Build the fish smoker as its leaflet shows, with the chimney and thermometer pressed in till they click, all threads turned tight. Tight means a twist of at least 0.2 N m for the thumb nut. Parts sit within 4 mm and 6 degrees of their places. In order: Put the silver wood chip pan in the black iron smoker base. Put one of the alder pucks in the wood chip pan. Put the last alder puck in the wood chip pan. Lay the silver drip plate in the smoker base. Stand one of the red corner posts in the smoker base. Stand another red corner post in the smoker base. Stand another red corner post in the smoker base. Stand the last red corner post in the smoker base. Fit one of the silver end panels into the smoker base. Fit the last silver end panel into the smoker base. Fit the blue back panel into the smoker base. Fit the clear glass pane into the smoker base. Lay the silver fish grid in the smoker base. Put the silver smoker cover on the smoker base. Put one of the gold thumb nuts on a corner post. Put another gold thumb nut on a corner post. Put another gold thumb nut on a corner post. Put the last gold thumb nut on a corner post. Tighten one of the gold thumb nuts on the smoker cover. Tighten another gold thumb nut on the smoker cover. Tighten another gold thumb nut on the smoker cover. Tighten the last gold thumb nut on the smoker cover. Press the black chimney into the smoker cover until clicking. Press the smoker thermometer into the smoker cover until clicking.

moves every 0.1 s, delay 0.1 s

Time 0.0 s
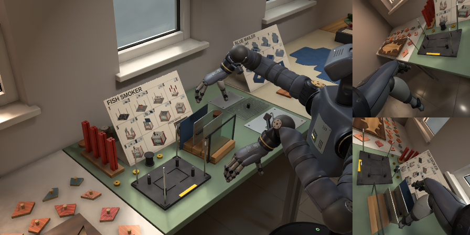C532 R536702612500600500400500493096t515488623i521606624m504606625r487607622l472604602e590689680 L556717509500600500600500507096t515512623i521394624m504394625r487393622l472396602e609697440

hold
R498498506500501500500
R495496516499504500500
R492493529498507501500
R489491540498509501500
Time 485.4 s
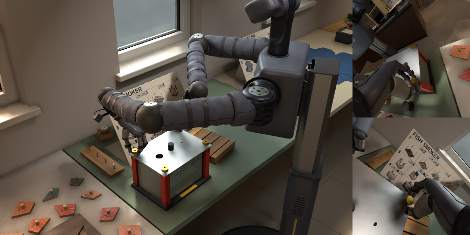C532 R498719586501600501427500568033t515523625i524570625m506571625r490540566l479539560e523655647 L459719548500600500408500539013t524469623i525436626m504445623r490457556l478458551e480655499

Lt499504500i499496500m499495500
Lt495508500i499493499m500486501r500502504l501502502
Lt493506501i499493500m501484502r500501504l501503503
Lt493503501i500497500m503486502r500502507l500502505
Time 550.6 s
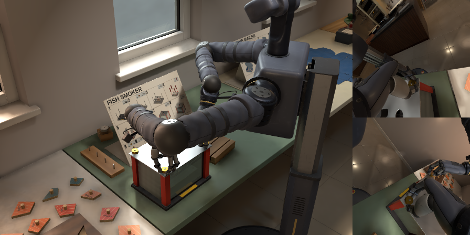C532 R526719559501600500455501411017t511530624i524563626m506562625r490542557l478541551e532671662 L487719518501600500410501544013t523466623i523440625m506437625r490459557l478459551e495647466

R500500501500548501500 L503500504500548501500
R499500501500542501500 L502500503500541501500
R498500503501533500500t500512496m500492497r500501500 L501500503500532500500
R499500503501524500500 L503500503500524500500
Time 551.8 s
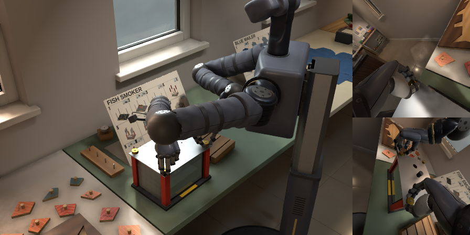C532 R527719558499600499402499481017t516530624i524559625m507565625r490543556l478542551e528686640 L487719519501600500479500598011t525465623i523440625m507438625r490457556l478459551e491645472

R501500501500500500500 L501499501500500500500
hold
Lt492491497i499506498m499508497
hold
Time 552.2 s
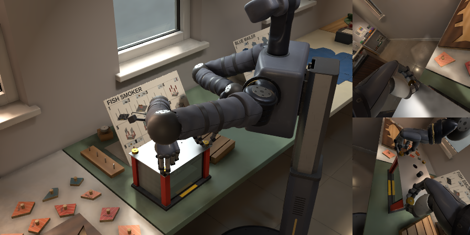C532 R527719558499600498402499480017t516530624i524559625m507565625r490543556l478542551e528686640 L487719519501600500479501598010t525465623i523441625m506438625r490457556l478459551e491645472

hold
R500499503501495500500t502507498i499498499m499496498 L503499503500495502500t494493498i500503499m500506497r500500501
R499500504501488500500t500501500i500501500m500499500 L504499504500488502500t493501500i500497500m501500499r500502503l500501501
R499500504501479500500t500499500i500501500m500502500 L504500503501479501500t491509502i500490501m501493500r500501505l501502505
R500500504501470500500t499498500i500503500m500504500 L503500503501470500500t491512502i500489501m500492500r500502505l501502508
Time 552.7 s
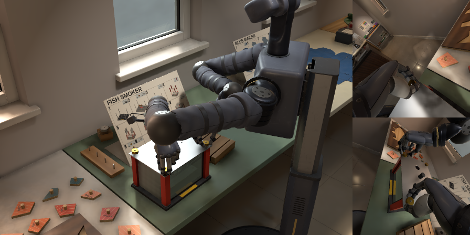C532 R526719558500600500405500468019t517529625i524560625m507564625r490543556l478542551e528685643 L487719519500600500467500594013t525466623i523439625m506437625r490458558l478459552e491646473

R501500503500460500500t499497500i500503500m500505500 L502500502500461500500t490512501i500491501m500492500r500501504
R501500502500454499500t499495500i500507500m500505500r500499502l500499501e510475540 L500500500500454501500t494506500m500496500r500500502e508502487
R500500500500453499500t499496500i500507500m500503500r500500504l501497503 L500500499500453501500t498502500i500499500m500499500r500500502
R500500499499454499500i499506500r500499505l500499504e502462521 L500500499500455500500t500499500r500500502l500500501
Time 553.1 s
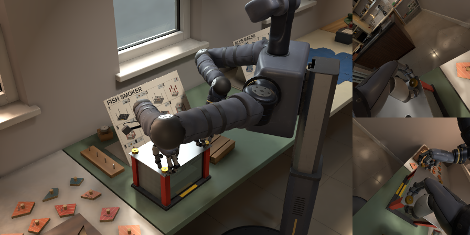C532 R526719559500600501440501420029t516525625i524567625m507570625r490543557l478541551e531677657 L488719520500600500419500558034t514478624i523429626m506429625r490459563l479461559e493647469

R500499500499456500500r500497505l500499503 L500500499500457500500r500500502
R499499501499459500500r500497504l500499505 L500500499500459500500t501499500r500500502
R500499500499460499500i500499500r500498503 L500500499500461500500e520502477
R499499499499459499500r500500502l501500504e496516489 L500500499500460500500
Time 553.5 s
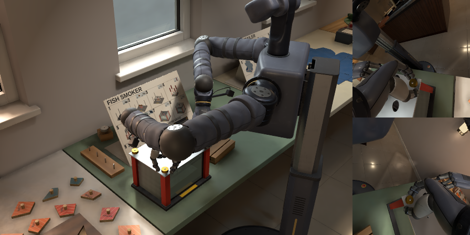C532 R526719559500600501500501400033t515523625i523572625m507571625r490540563l478539557e531663662 L488719519500600499400500498033t515477624i523429626m506429625r490459565l479461560e500650460

R499499499499458499500r500500502l501500502e496535482 L500500500500459501500
R501500499499455499500 L500500500500457501500
R501500499500452500500r500500501 L501500499501453501500
R500500499500452500500 L501500499501453500500
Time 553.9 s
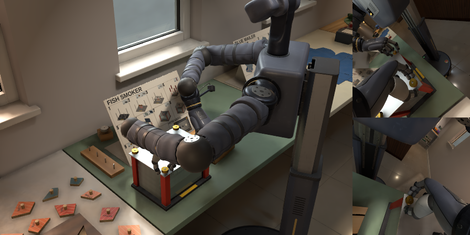C532 R526719559500600500561499420033t515523625i523571625m507571625r490540565l479539559e528672654 L488719519500600499421499438033t515477625i523430626m506429625r490459566l479461560e511651450

R500500499500457500500 L501500499501458500500
R500500500500466500500 L501500500500466500500
R500500501501475500500e493494477 L500499501500475500500
R499500501501483501500 L500500501500484500500
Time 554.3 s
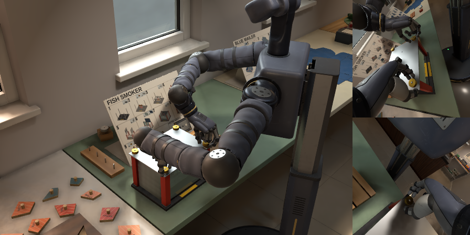C532 R526719559501600499594499467033t515523625i523571625m507571625r490540566l479539560e523673640 L488719519500600500469500405033t515477625i523430626m506429625r490459566l479461560e526655440

L500500500500493501500
R500500500500498500500
L500500500500500500500
hold
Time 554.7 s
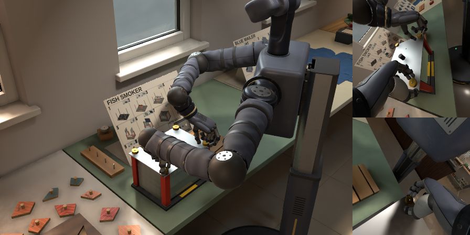C532 R526719559501600500598499478033t515523625i523571625m507571625r490540566l479539560e522671635 L488719519500600500479500402033t515477625i523430626m506429625r490459566l479461560e530655438

R501501500500501500500t500506500i500496500m500496500 L501500501t500495500i500506500m500505500
L501500501500501500500
R501500500500502500500i500496500m500496500 L501500501500502500500t500495500i500506500m500505500
Rt500505500i500496500m500496500 Lt500499500i500506500m500505500
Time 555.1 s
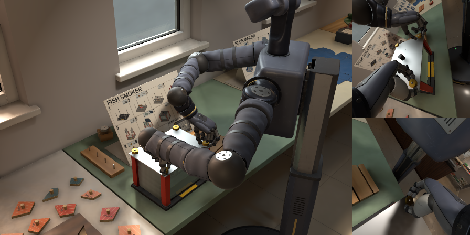C532 R526719559501600500597499477024t516528625i523567625m507567625r490540566l479539560e522671636 L488719519500600500478500402025t515474625i523435626m506433625r490459566l479461560e530655438

R500500500500504500500t499500499i500496500m500496500 L500500500500504500500i500506500m500505500
R500500500500508500500i500496500m500496500 L500500500500508500500i500504500m500505500
R500500501500514500500i500498500m499500500 L500500500500514500500t501494499i500503499m500502499l500500499
R500500501500522500500t501507499m499499499 L500500500500522500500t501489498i499504498m500503498r500500498l500500498
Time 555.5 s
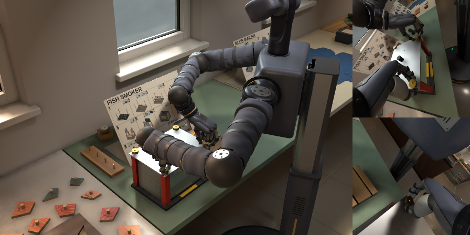C532 R526719559501600500595499468021t515527624i523563625m507564625r490540566l479539560e522672637 L488719519500600500469500405021t515473625i524439626m506437626r490459566l479461560e528655439

R500500500500530500500t501512498i500497499m499496498r500501498l500500498e508500527 L500500500500530500500t501489497i499505497m500504497r500500497l501500497
R500500500500538500500t501516496i499495498m500493497r500500497l501500497 L499500500500538500500t500488497i499507498m500506498
R500500501500540500500t502514496i499494498m500494498 L499500501500540500500t498488497i499508498r500500497l501499497e466491524
R501500501499537500500i498493498r500500497l501501497 L500500501500537500500t495487496i499510497m500506498r500500497
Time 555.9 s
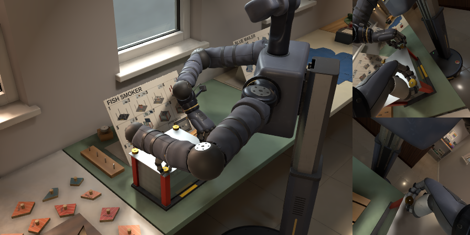C532 R526719559501600500568500427017t512531624i524564625m506563624r490540563l479539557e526672648 L488719519500600500428500431018t520470624i524438626m506438625r490460563l479461557e517653445

R501500500499531500500t506512497m500494498r500500497 L500500500500532500500t493486496l500500498
R501499500500524500500t508512497i499493498l500500498 L500500500499524500500t493486496r500500497l500500498
R501499500500516500500t510513497r500500497l500500498 L501500500499515500500
L501500499500507500500m500503499r500499497l500499498
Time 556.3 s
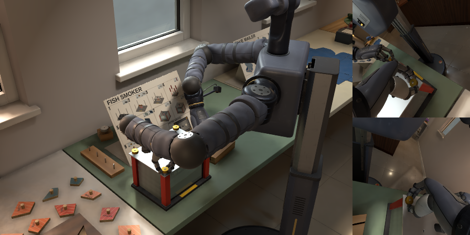C532 R526719559501600500533499406017t509532623i524563625m506564625r490540560l479539555e530671658 L488719520500600500406500466016t519470624i525438626m506440624r490460559l479460554e507651453

Rt512513497r500501497l500501498
Lt492486495m501502499l500499498
Rt513513497i498493498l500501498 Li498511497r499499499
Rt507507499i499496499m500497499l500500499 Lt495493498i499506499m500501500r500499499
R502500500501497500500t500501500i500499500m500499500r500500501l500500501 L501500499499497500500t500499500i500501500m500501500r500500501l500500501
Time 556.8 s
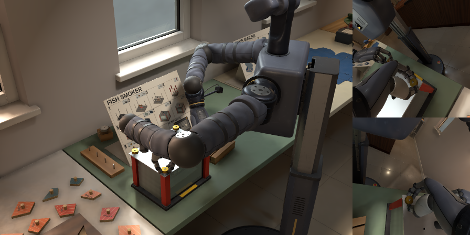C532 R526719559500600499530499404016t509532624i525563625m506563625r491541557l479540552e531671659 L488719520500600500405500469016t519470624i525438626m506440624r490458557l479459551e505651454

R502500500501494500500t500499500i500501500m500502500 L501500499500494500500t500501500i500499500m500499500
R502500501500493500500t500497500i500503500m500503500 L501500499500493500500t500502500i500497500m500497500r500501501
R501500501500493500500t501496500i500504500m500504500e497498496 L501500498500494500500t500504500i500496500m500496500
Rt503493500i500506500m500506500r500499502l500499501 L501500499500496500500t499507500i500492499m500492500r500501501l500501501e503498498
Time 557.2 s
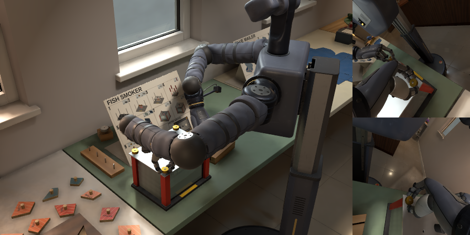C532 R526719559501600499537499407021t508529624i525565625m506566625r491541558l478540553e530671658 L488719520500600500407500462021t519472625i525435626m505438625r490459558l478459552e507651453

Rt504494500i499504500l500500502 Lt498504500i499493499m501491500r500502503l501501504
Rt505496500i499503500m500502500l500500502 Lt497502500m501494500r500501506l500500503
Rr499501504l500500502 Lt497500500i499499500l500500503
R500500500t503500501 Ll500500502
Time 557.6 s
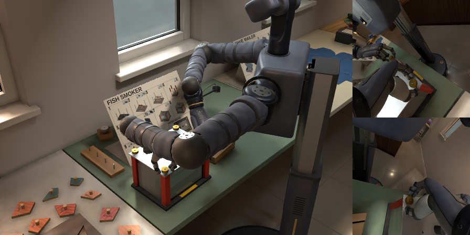C532 R526719559501600499539499408032t513523624i524570625m506571625r491540560l478540555e530670658 L488719519500600500408500460034t517477625i524428625m506429625r491461562l478460556e507651452

Rt502503501i500497500m500497500r500500505l501499504 Lt498495500i500502501m500502501r500499503l501501504
R500500499500501500500t501504500i500495500m500495500l501499504 L500500500500501500500t499494500i500504500m500504500
Rt500505500i500495500 Li500505500m500505500
R500500500500501500500t500505500i500495500m500495500 L500499500500501500500t500495500i500506500m500505500
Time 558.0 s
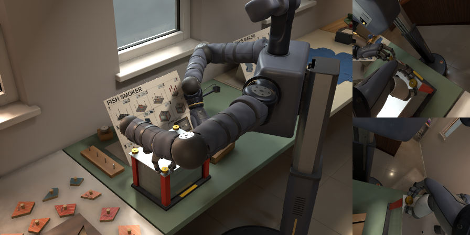C532 R526719559501600499538499408026t515526624i524567625m506567625r490540566l479539559e529670657 L488719519500600500408500461027t515473625i524431626m506432625r491460566l479461560e507651452

R500500501500502500500t500504500i500495500m500495500 L500499500500502500500t500500499i500505500m500505500
Rt500499500i500495500m500495500 Li500506500m500505500
R501500501500502500500t500505499i499497499m500498499 L501500500500502500500t500501500i500506500m500501500
Rt502520494i498491497m500492496r500501498l500501498 Lt500496499i500503499m500502499
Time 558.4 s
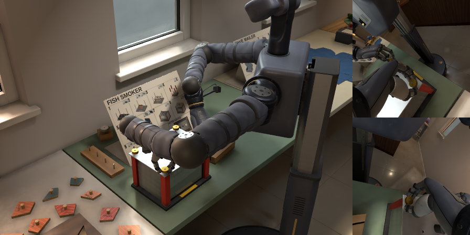C532 R526719559501600499536499407021t515528625i524563626m506563626r490540566l479539560e530670658 L488719519500600500407500462021t515473624i524437626m506436626r491460566l479461560e507650453

R500500501500501500500t504533486i497486494m499486492r500500497l500500497 L500500500500502501500t502481495i498508497m500509496r499500498l500500498
R500500500500502500500t505536483i497483493m499483491l501500497 Lt503473490i498512495m499513494r499500497
Ri497482493m499482492r500500497l501500497 L500500501500501500500t502475491l500500497
R500499500500502500500r500500497 L500499501500502500500t502475491i498513495m499513494r500500497
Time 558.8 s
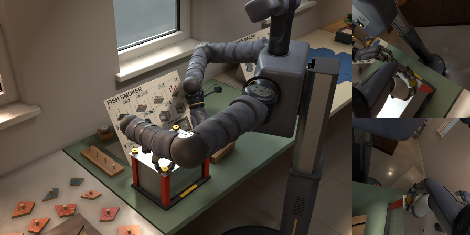C532 R526719559501600499534499406016t515532624i523562625m506563624r491540563l479539557e530670658 L488719519500600500406500465017t516470624i524439625m506437625r490460564l479461558e507650453

Rl500500498 Lt502474490i497514495m500514494r500500497l501499498
R500500500500501500500r500500497l500500498 L500499501500501500500t502470488i497515494m500515493l501499498
R500500500500502500500 L500499501500502500500t502467485i497517493m500517492r500500497l501499498
Rt504534484r499501497l500501498 Lt503465484i497518493l500500498
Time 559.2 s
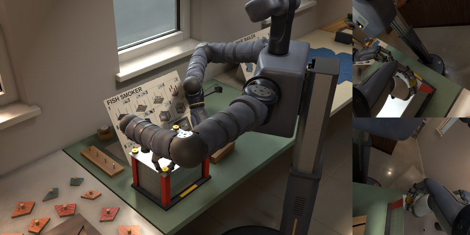C532 R526719559501600500532499405016t515532624i523562625m505563625r491540560l479539554e530670659 L488719519500600500406500467016t516470624i524439625m506438625r490460561l479460555e506650453

R500499500500502501500 L500499501500502500500r500499497l500500498
R500499499500507501500 L500499500500507500500r500499497l500500498
R500500499500513500500r500501499l500501499 L500499500500513500500
R500499500500516500500 L500500501500516500500t501466485r500499498l500499498
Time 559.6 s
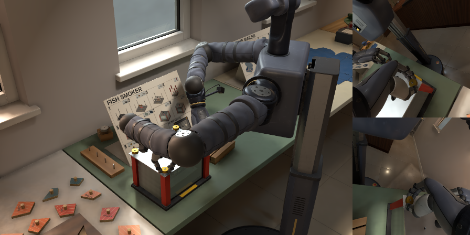C532 R527719559500600500524500403015t513532624i523562625m505563625r490541557l479540552e530669660 L488719519500600500403500475016t518469624i524439625m507438625r490459558l479459553e505650454

R499499499500517500500 L500500500500517500500
R499500499500517500500t508534484m500482491r500501499l500501499 L500499500500517500500t497466484i497519492r500499499e490496511
R498499499500517500500 L500499499500517500500
R498499499500518500500t512534484r500501499 L500500499500517500500
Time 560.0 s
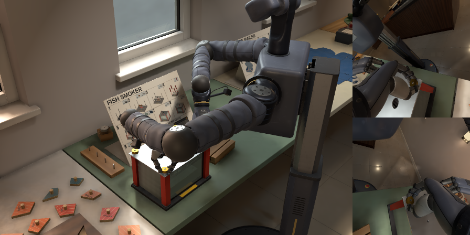C532 R527719559501600499500499400015t509532623i524561625m506563625r490542556l478542551e532668662 L488719520500600500400500499015t522469624i523438625m507440624r490458556l478458551e501650458

R498499500500518501500 L500500499499517500500t493466484m498513493r499499499
R497499500500518501500t515534484m499480490r500501500 L499499499499518500500
R497500500501518500500 L499499499500518500500t490466484m499512494
R497499500501518500500t518534485 L499499500500517500500e493495510
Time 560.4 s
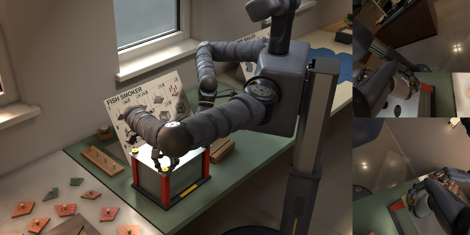C532 R527719559500600499475499403014t506533623i524559625m507564625r490542556l478542551e533670663 L488719519500600500403500524013t523468623i524439625m504441624r490457556l478458551e498649462

R497499501500518501500e499505496 L500499501500517499500t488468485m502513494
R498499501500518500500t520534483 L500499501500518500500
R500499501500518500500 L501499501500517500500
R501499500501517500500 L500500499499516500500t491468484
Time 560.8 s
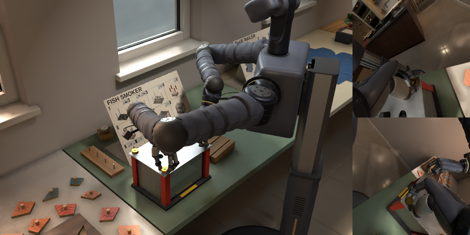C532 R526719559500600499452499413013t507533623i524561625m508563625r490543556l478542551e532673662 L488719520500600500412500548014t520468624i524437625m506440624r489457556l478458551e495648466

R501499500501515500500t521534483i497482492 L500500498500515500500
R501499500500510500500 L500500498500510501500
Lt490468484m500513494
R503499499501501500500t521533483i495480491m498485492
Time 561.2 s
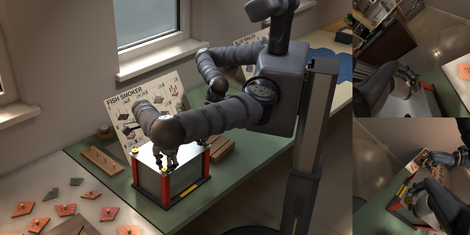C532 R526719559500600498437499422011t508534623i526562625m507559624r490543556l478542551e532676659 L488719520500600500421500562014t520468624i525437626m506441624r489457556l478458551e493647468

hold
R500500499500500500500t521533483i494479491m499487493 L501500499500500500500t489467484m500512494
Ri494478491m500489495
hold
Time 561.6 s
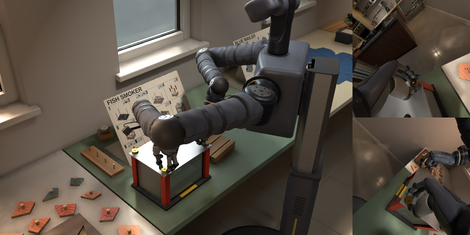C532 R526719559500600498437499422011t509534623i525563625m505556622r490543556l478542551e532676659 L488719520500600500421500561015t518468624i525437626m506441624r489457556l478458551e493647468

R504499497m500496498
Rt516532484i497477491m501499500
hold
Rt513526489i496481493 Lt493473489i497517494m500510496
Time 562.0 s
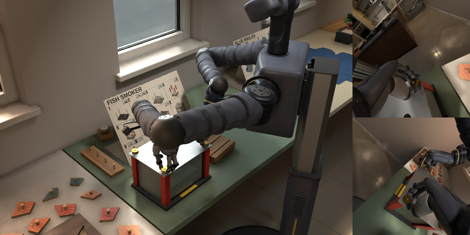C532 R525719560499600499436499423006t514535623i526563626m505548619r490543556l478542551e532676660 L488719520500600500421500561015t518468624i525437626m506441624r489457556l478458551e493647468

Rt505510497i497492498m499500500 Lt496490497i499507498m500504498
Rt499499500i498501500m499501500 Lt500501500i500499500m500499500
Rt500498500i499502500m499503501 Lt500502500i499498500m500498500
Rt501498500i499503500m500505501 Lt499503500i499497500m500496500
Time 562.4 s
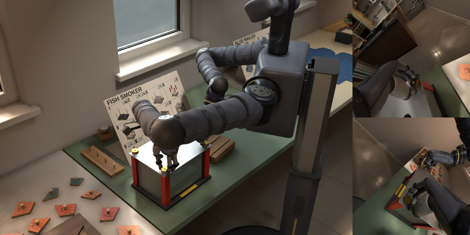C532 R525719560499600499436499423008t511533623i525565626m505547618r490543556l478542551e532676660 L488719520500600500421500561018t519470624i525435626m505440624r489457556l478458551e493647468

Rt502497500i500504500m500507502 Lt499503500i500496500m500495500
Rt503491500i500507499m500518505r500499504l500499501 Lt497507500i500493500m501490501r500501502l500500502
Rt504490501i500504500m501523507l501498505 Lt497505500i499496500m501490501r500502506l500501504
Rt503493501m501529509r500497504l500498504 Lm501495500r500501504l501502506
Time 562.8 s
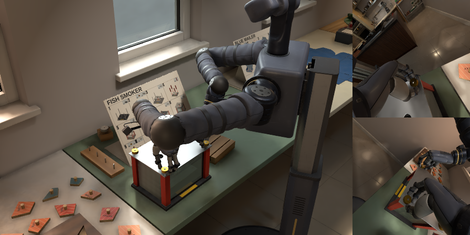C532 R525719560499600499436499423020t514526623i524570625m505552617r490542558l478541551e532676660 L488719520500600500421500562030t517475624i525429626m506432625r490458557l478458552e493647468

Rt501498501i500499500m503524506r500499505l501498506 L500500499m500499500r500501507
Rm501504501r500499505 Ll500500503
Rm500494499l501500504 Lr500501504l500500502
Rl500500502
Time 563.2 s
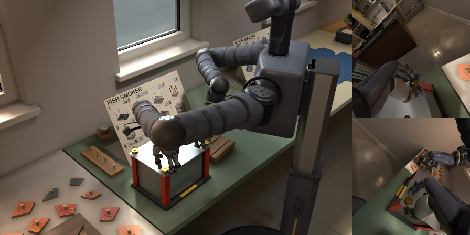C532 R526719559500600499437499422036t515522624i524570625m507577626r490540564l479539558e532676659 L488719520500600500421500562034t516477624i524429626m506429625r490460564l478460558e493647468

Rt500501500m500496500r500500501 Lr500500501
Ll501500501
Rt500503500i500497500m500498500 Lt499498500i500505499m500503500l501501501
R501500500t500505500i500495500m500495500 L500500500500501500500t499496500i500506499m500505500
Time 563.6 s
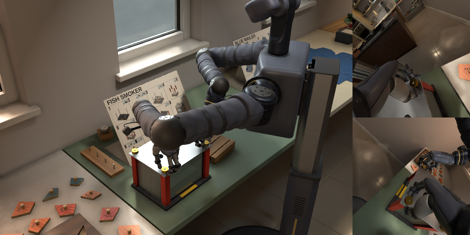C532 R526719559500600499437499422032t515523624i524570625m506571625r490540565l479539559e532676659 L488719520500600500421500562033t516477624i524429626m506429625r490460566l478460559e493647468

R502500500501501500500i500495500m500495500 L499499499500502500500i500506500
R502500500501502500500t500505500i500495500m500495500 L499499499500502500500t500496500i500504500m500505500
Rt500504500i500495500m500495500 Lt500497500i500504500m500505500
R501500500500502500500t499504500i500499500m500495500 L501500500500502500500t500497500i500505500m500505500
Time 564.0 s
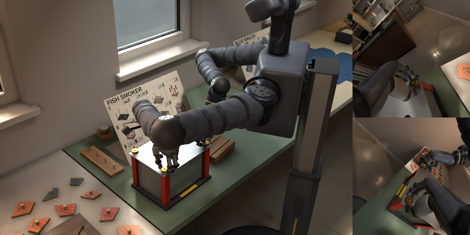C532 R526719559500600500436500424021t515528624i524565626m506565625r490540566l479539560e532677658 L488719519500600500423500563023t515473624i524436625m506435625r490460566l479461559e493647468

Rt500504499i499497499m500498499 Lt500499500m501500500
R500500500500501500500t502518494i498491497m500493496r500500498l500500498 L500500501500502500500t501489498i499504499m500505498r500500499l500500499
R500500500500502500500t503527489i498486495m499488494r500500497l501500497 Lt502475492i498510496m499511495r500500497l500500498
Rt503525490 L500500501500501500500t503471489i498513495m499514494l501500497
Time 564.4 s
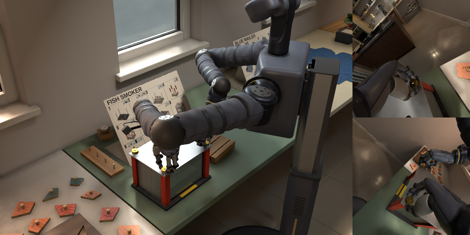C532 R527719559500600500434500425018t515531624i524563625m506563625r490540565l478539559e532677658 L488719519500600500424500565019t515471624i524437626m507437625r490460565l479461559e493647469

R500499500500502500500t503525490i498486495m499488495r500500497l501501497 L500500500500502500500t502476491i498512495m499512494r500500497l501499497
Rt504528489i497485495m500487495r500500497 Lt502472488i498516494m499516493r500500497
R500499500500501500500t504530487i497484494m500486494l500500498 L501500500500502500500t501475491i498514495m500514494l501499498
R500499500500502500500r500500497l500500498 Lr500500497l500500498
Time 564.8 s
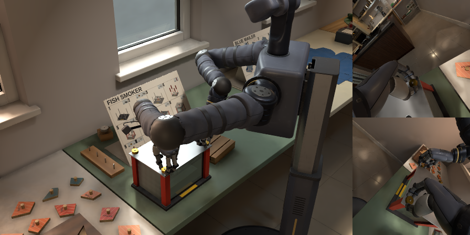C532 R527719559500600500432500427016t515532624i524562625m506562625r491540561l479540555e531677657 L488719519500600500426500567017t516469624i524438625m505438625r490460561l479460556e493647469

Rt504525490i497487495m500489495l500500498 L501500500500501500500t501473490i497514495m500514494l500500498
R500499500500502500500i497487496r500501497l500501498 L500500500500502500500t501469487i497516494m499515493r500499497l500500498
R500499500500502500500l500501498 L500500500500503500500t502466485i497518493m498517492l500499498
R500499500500506500500t505528488i497485494m499487494 L500500500500506500500t502465484i497519493m499518492r500499498
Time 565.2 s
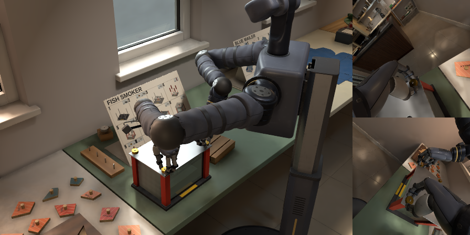C532 R527719559500600500430500429016t515532624i524563625m506563625r491541558l479540553e531678657 L488719520500600500428500569017t516470624i524438625m507438625r490460558l479460553e493647469

R500499500500511500500t505531486i497483493m499485493r499501499l500501499 L500500500500510500500r500499498l500499499
R500499500500513500500t506535484i496481493m499483492 L500500500500513500500l500499499
R499499500500514500500t508534484r499501499l500501499 L500500500500514500500
R499499500500514500500r500502499 L498500500499514501500t504465484m498515492r500498499
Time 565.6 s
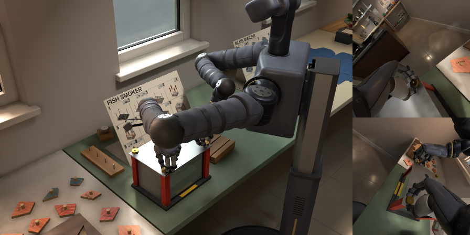C532 R527719559500600499420500440015t512532624i525562625m506563625r490542557l478541551e531680654 L489719520500600501439500579015t514469624i525438625m508441625r490459556l478459551e492647470

R499499500500514500500 L498500500499514501500
R499499500501514500500t511535484 L498500499500514500500e499496502
R499499500501514500500 L498500499500514500500i496521492
R500500500500513500500t514535484e496502486 L497500499500514500500m499513494
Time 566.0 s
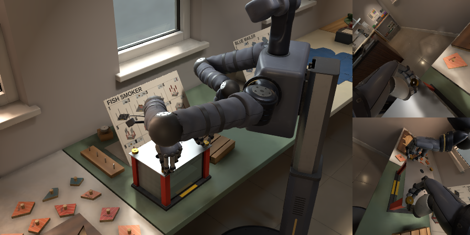C532 R527719559500600499409500458015t509532623i524561625m507563625r490543556l478542551e529683648 L489719520500600500456500590015t517469624i525437626m507442624r490457556l478458551e491647472

R500500500500512500500 L497500499500512501500
R499499500501508500500 L497500500500508501500
Rt517535483
hold
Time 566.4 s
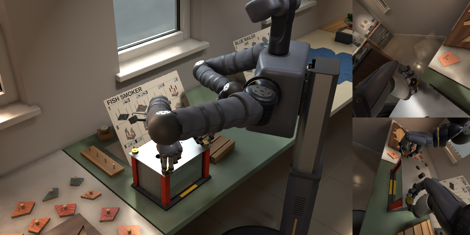C532 R527719558499600500404499470014t508532623i524561625m507563625r490543556l478542551e528684643 L489719520500600500469500595014t519469624i527438626m507442624r490457556l478458551e491646472

hold
Rt519535482i497482492m498482491
Lt498466484i493521491m499511494
R499499500
Ri494480491m501487494
